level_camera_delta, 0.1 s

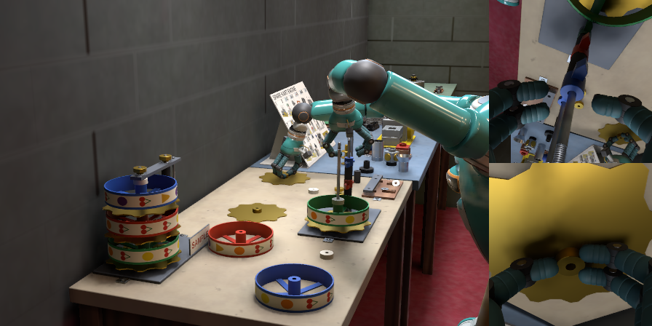R 130 591 2155, -25 96 14, -72 -9 -69, 17, tips 0 -19 129, 12 16 130, -12 15 131. L 287 422 1757, 17 93 32, -99 15 8, 37, tips 0 28 129, 12 -27 130, -12 -26 131. Base. Camera 597, 0 24 97, 100 1 0

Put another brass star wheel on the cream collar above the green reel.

R511466486501495501485t500516490i500486492m500485492 L497463475501484501501t500500500i500500500m500500500 B500500500
